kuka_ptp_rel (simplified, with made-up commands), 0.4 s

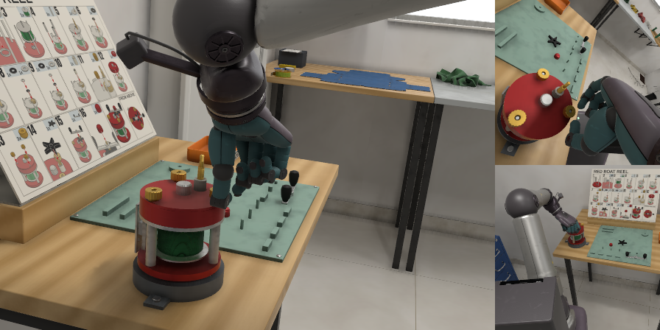R joints -17 33 -17 78 -23 89 121, 537 -56 103, 0 0 -100, -43 -90 0, 11, tips 18 28 107, 17 65 108, 6 43 74, -10 40 66, -22 39 60. Torso joints 521. Base. Camera 588 554 339, -10 -95 -29, -99 8 8

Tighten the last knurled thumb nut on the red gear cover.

PTP_REL {A1 1.96, A2 4.02, A3 1.23, A4 -6.45, A5 0.24, A6 1.97, A7 -1.23}
GRIP(11.1)
SET_index({index_x 0.3, index_y 1.9, index_z 0.2})
SET_base({forward -0.2, left 0.3, turn_left 0.06})
